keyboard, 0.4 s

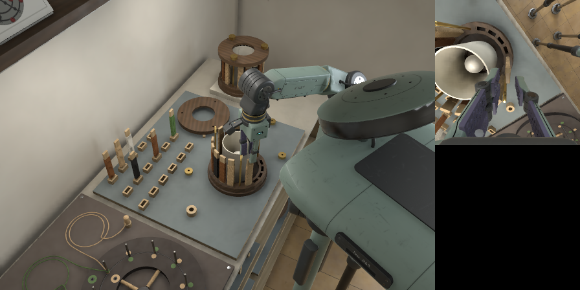R 93 859 797, -1 100 0, 38 0 -93, 24. Base. Camera 1916, 0 72 70, 100 0 0

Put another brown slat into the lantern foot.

> a68 r17 w7 q6
